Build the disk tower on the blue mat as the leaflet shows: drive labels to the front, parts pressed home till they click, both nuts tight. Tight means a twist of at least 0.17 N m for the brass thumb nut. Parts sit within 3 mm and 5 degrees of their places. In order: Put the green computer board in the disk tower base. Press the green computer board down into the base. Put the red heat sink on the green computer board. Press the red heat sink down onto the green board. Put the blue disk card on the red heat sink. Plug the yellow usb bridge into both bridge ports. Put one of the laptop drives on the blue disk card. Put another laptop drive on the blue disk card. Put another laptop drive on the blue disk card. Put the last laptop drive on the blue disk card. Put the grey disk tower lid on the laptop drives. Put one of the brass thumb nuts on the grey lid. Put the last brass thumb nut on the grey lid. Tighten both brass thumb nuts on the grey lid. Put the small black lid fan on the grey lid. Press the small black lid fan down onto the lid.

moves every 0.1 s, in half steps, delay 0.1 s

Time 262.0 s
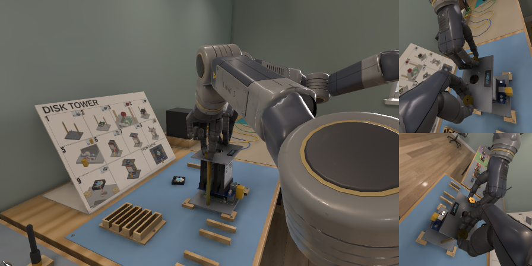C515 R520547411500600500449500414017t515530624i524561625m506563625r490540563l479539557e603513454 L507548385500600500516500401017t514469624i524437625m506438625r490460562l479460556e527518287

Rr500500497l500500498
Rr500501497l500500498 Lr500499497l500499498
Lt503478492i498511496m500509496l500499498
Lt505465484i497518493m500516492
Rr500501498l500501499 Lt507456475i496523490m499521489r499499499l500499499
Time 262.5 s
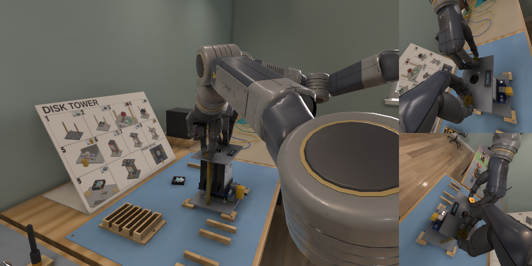C515 R520547411500600500449500414017t515530624i524561625m506563625r490541558l479540553e603513454 L507548385500600500516500401016t514469624i524437625m506438625r490459557l479459552e527518287

Lt507456475l500499499
Lt507456475i495523490m497522489r499499499
Rr499501499l500501499 Lr500499499
Lt507456475
hold
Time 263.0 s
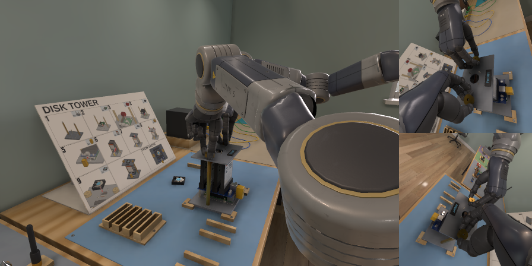C515 R520547411500600500449500414017t515530624i524561625m506563625r490542556l478541551e603513454 L506548384500600500516500401012t515467624i529440625m506441624r490458556l478458551e527518286

hold
Rm500494498r500501499 L504498501500508500500i490522490m500517490
Rt502515496m500493498 L504498501502514500500
Rt502517495i498493498 L506498501502518500500
Rt502519494i498492497m499492497 L510498500500520500500i492526488m496517491
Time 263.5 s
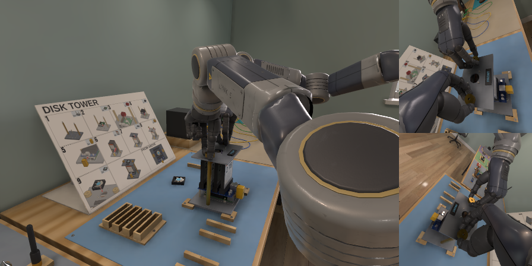C515 R520547411500600500449500414017t515530625i524561625m507562625r490543556l478542551e603513454 L506548384500600500511500401014t518468624i527437626m509441624r490458556l478458551e527518287

Rt502520493 L510498500500520500500
L508498501500518500500e495492507
L507498503500518500500e494490509
L505498503500518500500
L505498503500518500500i488523488m501517490
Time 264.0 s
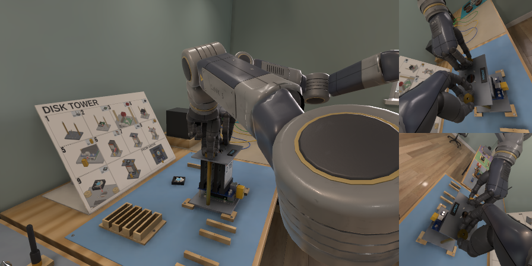C515 R520547411500600500449500414016t515530624i524561625m506562625r490543556l478542551e603513454 L506548384500600500494500400009t519466623i532441624m504442624r490458556l478458551e526517288

L507498503500518500500
L507498503502520500500t502459476i489526488m501517491
L505498503502518500500
L505498503500512500500
hold
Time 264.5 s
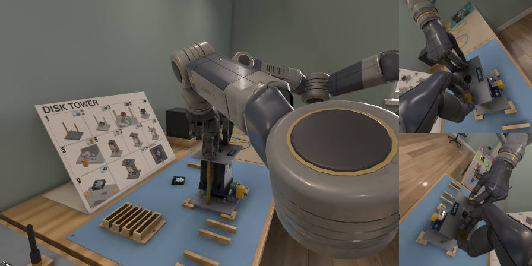C515 R520547411500600500449500414016t515530624i524561625m506562625r490543556l478542551e603513454 L506548384500600500478500402010t520465623i527436626m502442624r490458556l478458551e525516290

Lt500460477i493530486m503517490
hold
Rt501519494 Lt500460477m504517490
Lt500460477i495529486m505518489
hold
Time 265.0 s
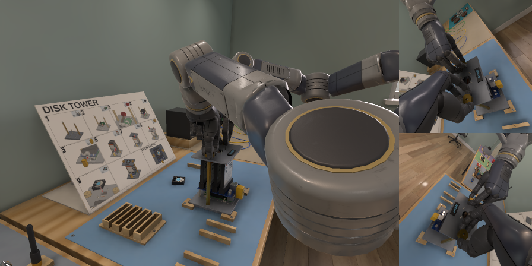C515 R520547411500600500449500414016t515530624i524561625m506562625r490543556l478542551e603513454 L506548384500600500478500403010t519465623i525436626m501443624r490458556l478458551e525516291

L505498503500506500500t499460477i495528487m503518490
L505498503500512500500t498460477i494530485
L507498503500514500500m502516491
L508498501500514502500
L508498501500514502500t494459476i494531485m501513492
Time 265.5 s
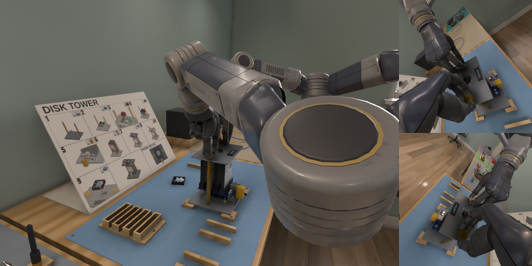C515 R520547411500600500449500414016t515530624i524561625m506562625r490543556l478542551e603513454 L506548385500600500471500404011t522466624i526435626m505444624r490458556l478458551e525516292

L510498500500514500500t492458476i493532485m500511494
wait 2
Rt501517495i499493498m500493497 Lt494463480i495528488m499509494
Rt500507498i500497499m500497499 Lt495484494i498512496m500504498
Rt500499500i500501500m500501500 Lt500501500i501500500m501500500
Rt500498500i500502500m500502500 Lt500502500i500498500m501498500
